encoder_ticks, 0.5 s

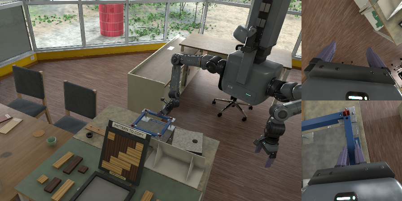R joints -9 82 -60 105 -3 -60 -28, 210 -595 124, 21 -61 -77, -95 -32 0, 22. L joints -37 129 32 117 -65 22 -72, 429 346 472, 0 0 -100, -60 -80 0, 94. Torso joints 692. Base. Camera 1538 533 1413, -61 -57 -55, -70 71 5
1945,2978,1362,3245,2010,1364,1733,22,1630,3519,2416,3380,1305,2296,1228,94,692,0,0,2048

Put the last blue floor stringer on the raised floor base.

1946,2970,1359,3236,2018,1366,1725,0,1630,3519,2416,3380,1305,2297,1227,94,692,0,0,2048
